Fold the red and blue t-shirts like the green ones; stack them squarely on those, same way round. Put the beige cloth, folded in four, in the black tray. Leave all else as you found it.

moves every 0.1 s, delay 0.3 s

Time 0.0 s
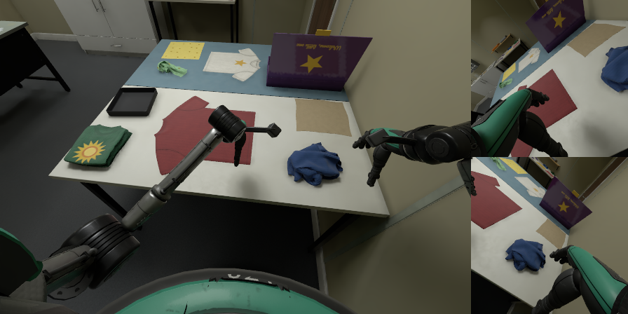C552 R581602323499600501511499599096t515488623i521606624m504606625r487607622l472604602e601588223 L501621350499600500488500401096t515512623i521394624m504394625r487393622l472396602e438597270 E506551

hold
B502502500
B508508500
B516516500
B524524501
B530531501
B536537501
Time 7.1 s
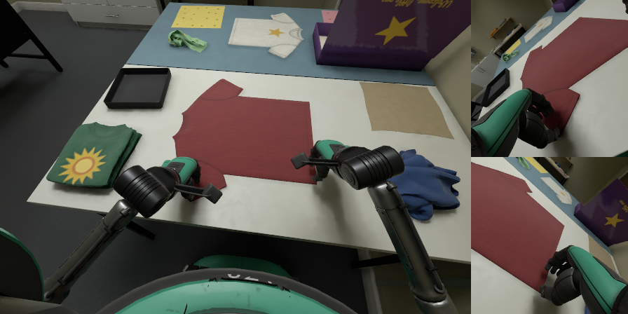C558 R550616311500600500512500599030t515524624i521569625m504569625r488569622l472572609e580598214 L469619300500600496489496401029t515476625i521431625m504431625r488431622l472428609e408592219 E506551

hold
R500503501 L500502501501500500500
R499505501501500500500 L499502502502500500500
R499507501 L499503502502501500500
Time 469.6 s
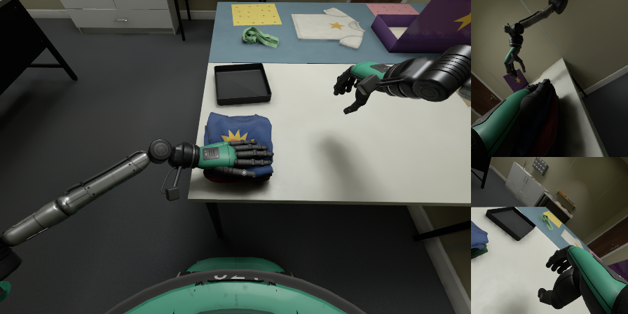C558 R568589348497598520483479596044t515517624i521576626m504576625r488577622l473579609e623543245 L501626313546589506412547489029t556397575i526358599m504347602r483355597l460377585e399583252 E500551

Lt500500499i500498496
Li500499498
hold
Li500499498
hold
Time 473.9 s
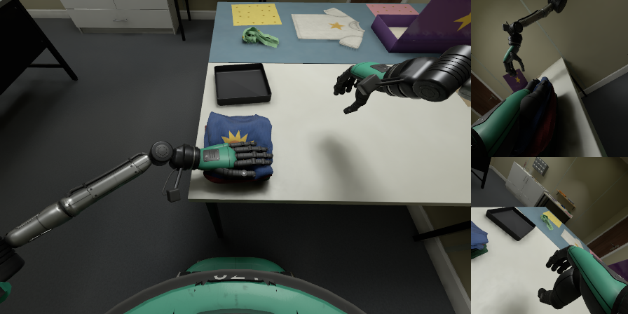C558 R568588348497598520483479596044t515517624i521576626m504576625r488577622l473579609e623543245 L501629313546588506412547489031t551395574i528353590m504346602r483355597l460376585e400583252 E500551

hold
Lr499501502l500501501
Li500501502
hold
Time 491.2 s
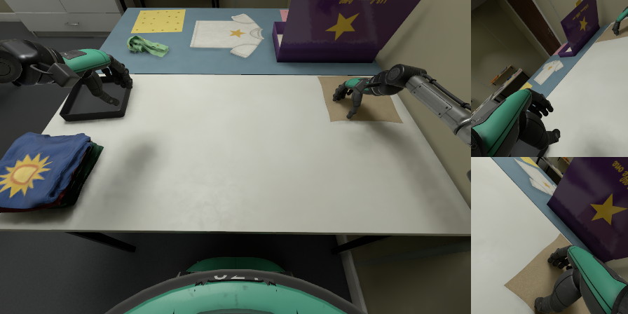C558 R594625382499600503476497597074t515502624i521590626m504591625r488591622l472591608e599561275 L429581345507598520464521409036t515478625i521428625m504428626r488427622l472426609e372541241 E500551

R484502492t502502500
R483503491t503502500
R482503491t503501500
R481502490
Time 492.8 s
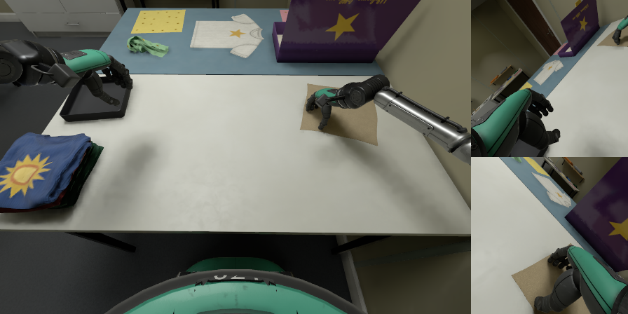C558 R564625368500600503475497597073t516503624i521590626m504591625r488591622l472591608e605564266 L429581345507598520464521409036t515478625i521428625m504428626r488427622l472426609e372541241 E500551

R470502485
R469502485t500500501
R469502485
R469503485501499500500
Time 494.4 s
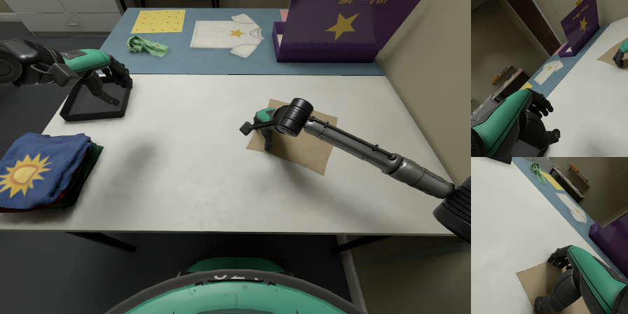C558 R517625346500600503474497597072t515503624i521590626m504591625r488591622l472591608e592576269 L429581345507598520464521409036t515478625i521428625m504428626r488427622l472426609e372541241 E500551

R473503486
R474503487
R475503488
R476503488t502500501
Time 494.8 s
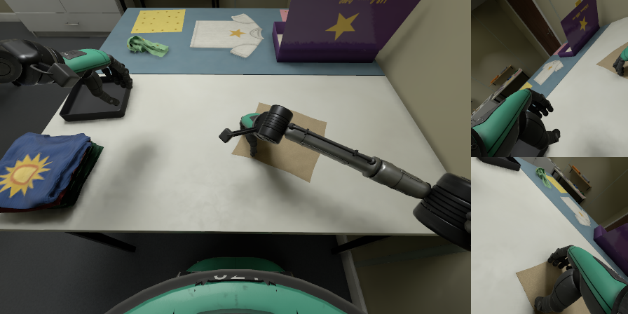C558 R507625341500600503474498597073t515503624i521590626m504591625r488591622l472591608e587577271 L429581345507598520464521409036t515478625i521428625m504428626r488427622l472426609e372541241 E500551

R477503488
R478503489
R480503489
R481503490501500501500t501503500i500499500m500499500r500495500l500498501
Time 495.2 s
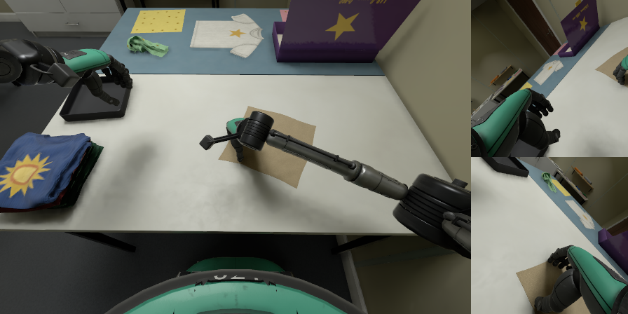C558 R496625336500600502473498596073t515502624i521590626m504591625r488591622l472591608e579581273 L429581345507598520464521409036t515478625i521428625m504428626r488427622l472426609e372541241 E500551

R481503490t500508500i500497500m500498500l500497501
R483503491t501512500i500495500m500497499e488502502
R484503491t501499500i500501500m500501500r500503500l500504499
R485503493t503495500l500503499
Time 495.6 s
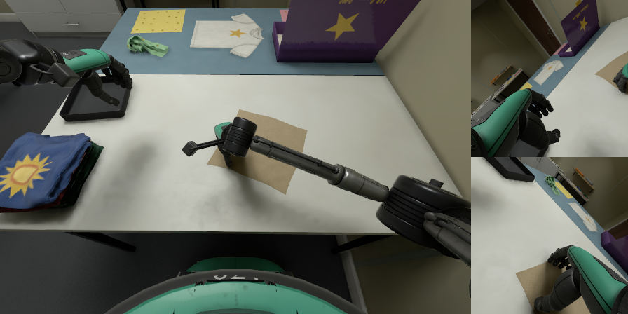C558 R489625332500600502473498596073t515502625i521590626m504591625r488591622l472590609e575582273 L429581345507598520464521409036t515478625i521428625m504428626r488427622l472426609e372541241 E500551

R486503493t503492500l500503499
R492503495t503494500l500501500
Rt504497500r500501500
Rl500501500
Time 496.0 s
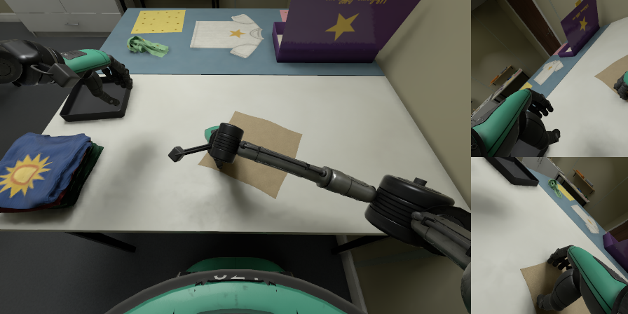C558 R482625330499600503473497596069t513506624i521589626m504590625r488590622l472591608e570583274 L429581345507598520464521409036t515478625i521428625m504428626r488427622l472426609e372541241 E500551

hold
hold
R500503500499500502500t502500500
R501503500497500504500t502501500
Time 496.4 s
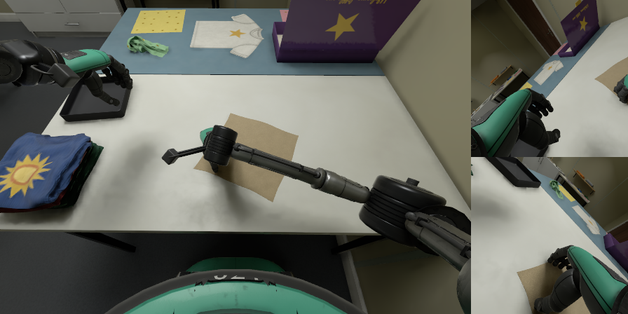C558 R480625328499600502473497596075t515501624i521590626m504591625r488591622l472593608e568584274 L429581345507598520464521409036t515478625i521428625m504428626r488427622l472426609e372541241 E500551

R502503500498500504500
R501503499t501502500
R500503499499499501500t499502500
R499503499499498500500t498502500
R499503498499497500500
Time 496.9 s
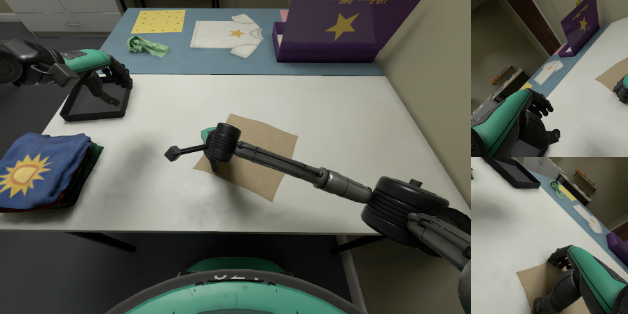C558 R480625329495600501473498596075t517501624i521590626m504591625r488591622l472593608e570584273 L429581345507598520464521409036t515478625i521428625m504428626r488427622l472426609e372541241 E500551

R498503498499496500500
R498503498499495500500t499501501
R498503498499495499500
R498503497499494499500m500499501
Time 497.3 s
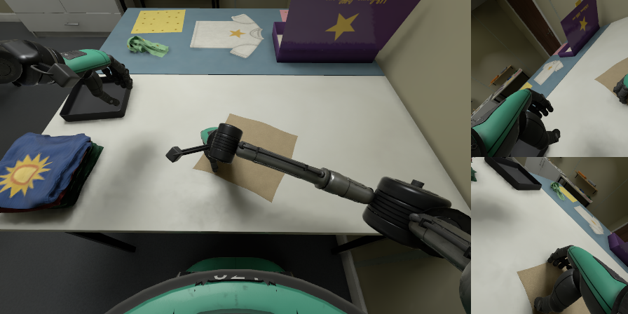C558 R480625328495600500471498596073t516502624i521590626m504591625r488591622l472593608e570584273 L429581345507598520464521409036t515478625i521428625m504428626r488427622l472426609e372541241 E500551

R497504497499494500500
R497504497500494500500
R498504497499494500500
R498504497499493500500m501500500
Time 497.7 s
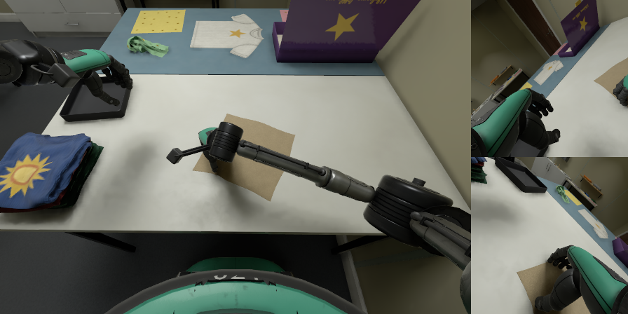C558 R479625328495600500463499593072t514504625i521590626m504591625r488591622l472593608e570583274 L429581345507598520464521409036t515478625i521428625m504428626r488427622l472426609e372541241 E500551

R498504498499493500500
R498504497499493500500t501500499
R498504497500493500500t502500499m501501500
R498504497500493500500
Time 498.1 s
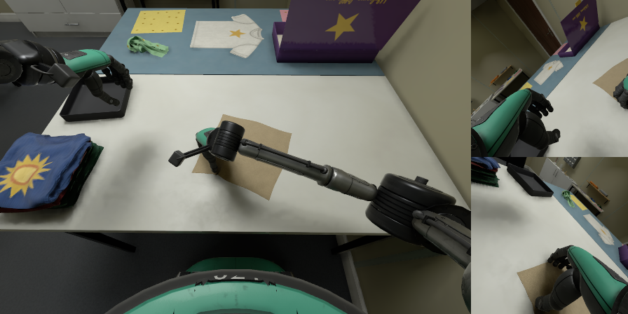C558 R477625327495600499456498590072t514503625i521590626m504590625r488591622l472593608e571583274 L429581345507598520464521409036t515478625i521428625m504428626r488427622l472426609e372541242 E500551

R498503498499493500500
R499503498499494500500m500501501
R499503498499494500500
R499503498499494500500t501500500
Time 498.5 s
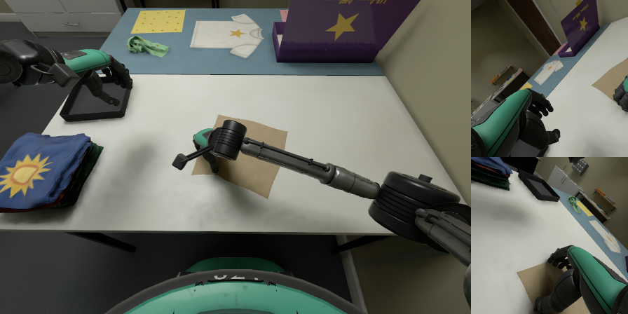C558 R476625326495600499447498585072t515503624i521590626m505590625r488591622l472593608e572581275 L429581345507598520464521409036t515478625i521428625m504428626r488427622l472426609e372541242 E500551

R499503498499495499500
R499503498499495499500t500500501
R499503498499495499500
R500504499499496500500
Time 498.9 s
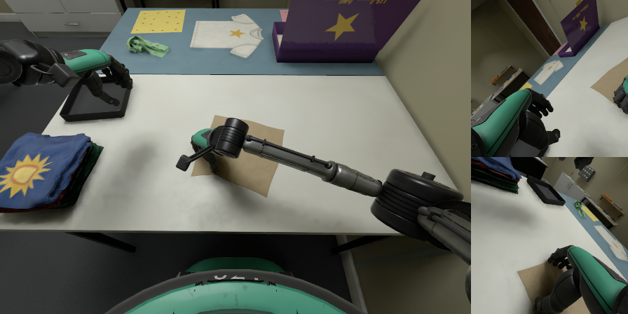C558 R476625326495600499440498580072t516503624i521590626m504591625r488591622l472593608e573581276 L429581345507598520464521409036t515478625i521428625m504428626r488427622l472426609e372541241 E500551

R501504499499497500500t499500500
R501504499
R501504499499499499500
Rt498500500
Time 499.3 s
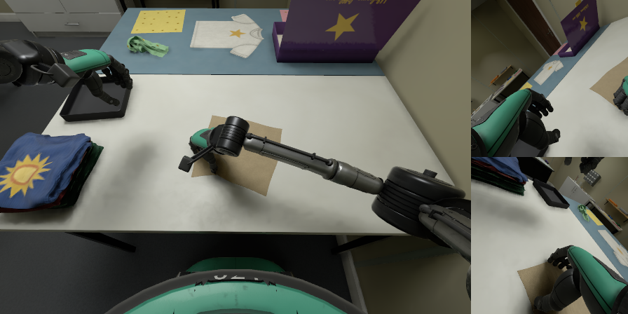C558 R475625326495600499436498577073t516503625i521590626m504591625r488591622l472593608e573580276 L429581345507598520464521409036t515478625i521428625m504428626r488427622l472426609e372541241 E500551

hold
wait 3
R500504499499502500500
R499504498499504500500t499500499e498501501
R498504498499506500500
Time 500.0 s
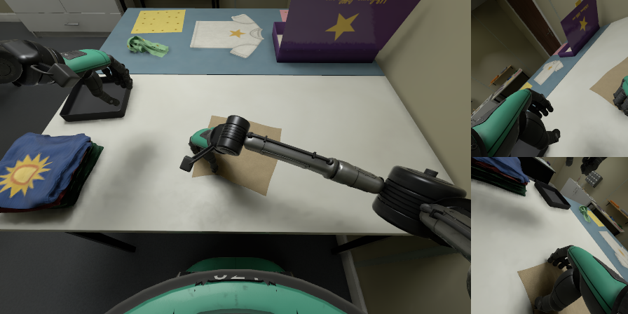C558 R475625326495600498435498576073t515503625i521590626m504591625r488591622l472593608e573580277 L429581345507598520464521409036t515478625i521428625m504428626r488427622l472426609e372541242 E500551

R498503498499508499500m500500501
R497503498499508499500t501500500
R497503498499508499500
R498504498499507500500
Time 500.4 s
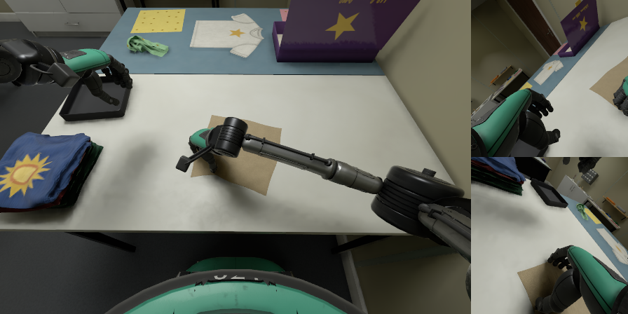C558 R475625325495600499439498580073t514503624i521590626m504591625r488591622l472593608e573580277 L429581345507598520464521409036t515478625i521428625m504428626r488427622l472426609e372541241 E500551

R499504498499506500500m500501500
hold
hold
R500503499499501499500t501500501
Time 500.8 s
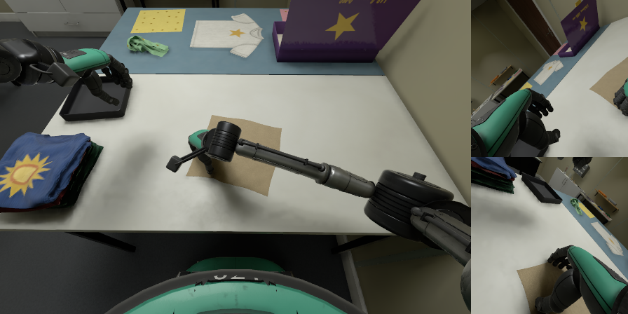C558 R473625325494600499448498585073t515503624i521590626m504591626r488591622l472593608e570582276 L429581345507598520464521409036t515478625i521428625m504428626r488427622l472426609e372541241 E500551

hold
hold
hold
R501498499500501499500t501505500i500496500m500494500r500495500l500496501 Li500501500
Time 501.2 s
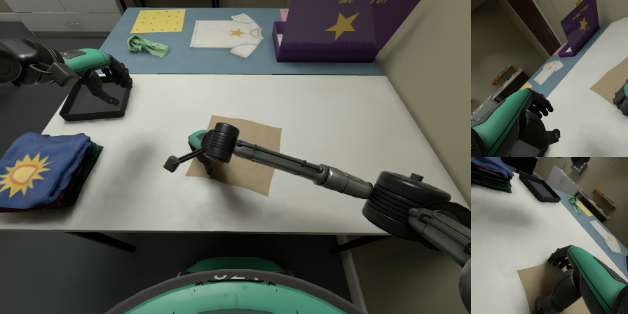C558 R473625325495600499450498587073t514502624i521590626m504591625r488591622l472593608e569582275 L429581345507598520464521409036t515478625i521428625m504428626r488427622l472426609e372541241 E500551

R501493499t501510500i500490500m500489500r500489500l500490501
R501486500501502499500t500510500i500489500m500488500r500488500l500488501
R501483501502503498500t500510500i500489500m500488500r500488500l500488500
R501484501503503498500t500510500i500490500m500493500r500495500l500495500
R502487501503503498500t500509500i500494500m500495500r500495500l500495500
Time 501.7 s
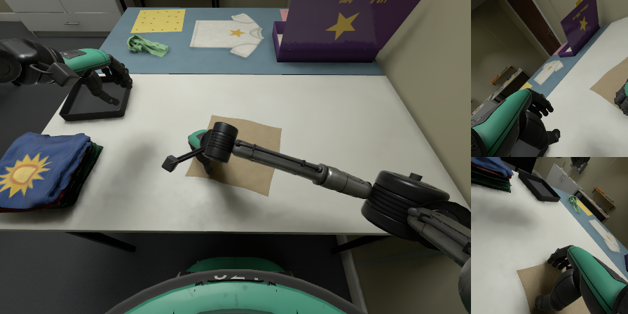C558 R474623324496600499451499587059t515509625i521583626m504583625r488584622l472585609e569582276 L429581345507598519464521409035t515478625i521428625m504428626r488427622l472426609e372541241 E500551

R503492502502503499500t500503499i500496499r500496500l500497500
R504495503501503500500t501515497i500490498m500493499 L501500500
R505498503500503500500t500501500i500498500m500499500 L504503502
R506499503499503500500t500510498i500495499m500498499 L508506504499501500500
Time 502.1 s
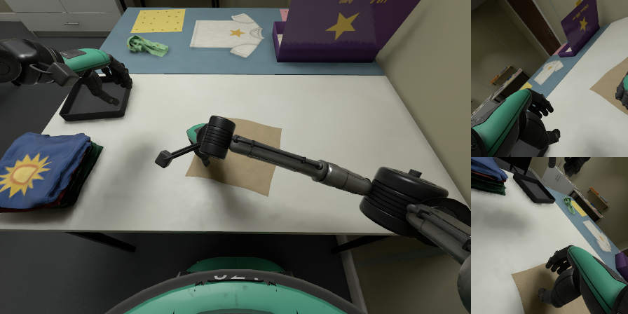C558 R474618325498600503454497589039t515519625i521573626m504574625r488576622l472577609e568581277 L429581345507598520464521409035t515478625i521429625m504428626r488427622l472426609e372541241 E500551

R507499504499503499500t499495501i500505501m500502500 L511509506499502501500
R509499505500503500500 L512510507499502501500
R511499505500503500500m500501501 L514511508498502501500
R512499505500503500500 L516511508498503501500
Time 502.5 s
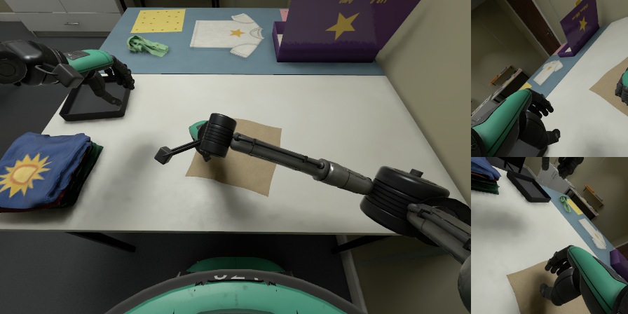C558 R476616326498600503459497591026t515528623i521567625m504571625r488572622l472574609e569581277 L431582346508598519463520409035t515478625i521429625m504428626r488427622l472426609e373545244 E500551

R513498506500503500500e508496501 L518512509499503501500
R515498508500504500500 L519513509499503501500
R517499509500504500500 L519514510498503501500
R518499509500504500500 L520514510498503501500
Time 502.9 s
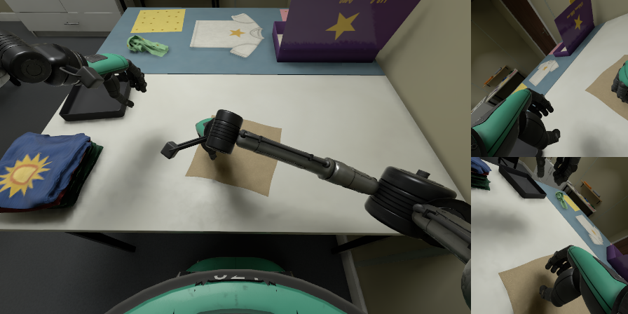C558 R480616328499600503462497592034t515523624i521571625m504572625r488572622l472574609e571581276 L436586349507598516460518410035t515478625i521429625m504428626r488427622l472426609e376551249 E500551

R520499509500503500500 L521515509498503501500
R522499509500503500500 L523515509498503501500
R523499510500504500500 L523515510498503501500
R524499511500504500500 L524515510498503501500
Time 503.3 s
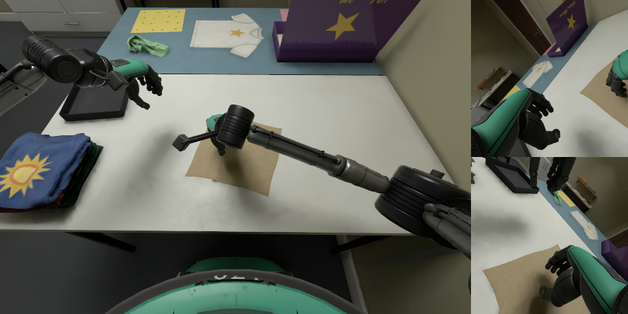C558 R487615332499600503468497595034t515523624i521572625m504572626r488572622l472574609e576579276 L444593353506599513455515412035t515478625i521429625m504428626r488427622l472426609e383559257 E500551

R525499512500503500500 L524515509498503501500
R526500512500503499500 L524515508498504501500
R526499512500503499500e516492497 L524514508498503501500
R527499512500504500500e516492497 L524514508498503501500
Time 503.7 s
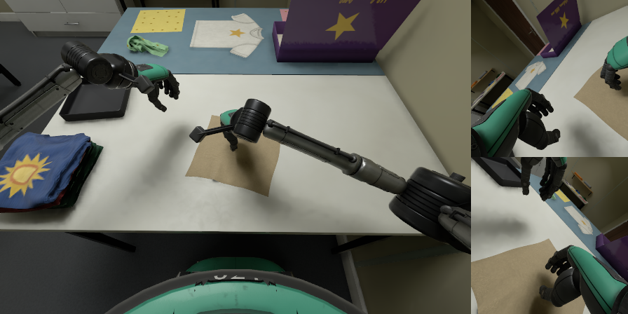C558 R496615336499600503472497596034t515523624i521572625m504572626r488572622l472574609e581578274 L453598356505599510452511413035t515478625i521429625m504428626r488427622l472426609e389563263 E500551

R528499512500504500500 L523513508499503501500
R527500511500503500500 L522514507499503501500
R526499512500502500500 L522512507499502501500
R525500512500502500500 L522512506499502501500
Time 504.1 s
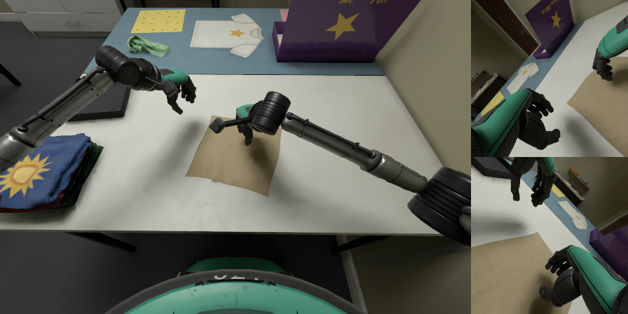C558 R508615341499600503477497597034t515523624i521572625m504572626r488572622l472574609e589575272 L464605360504600506447507416035t515478625i521429625m504428626r488427622l472426609e398568271 E500551

R525499512500503500500 L520510505499502501500
R525499510500503500500 L519510505499503500500
R523500510500502500500 L517509504499502500500
R522500510500502500500 L516508504499502501500
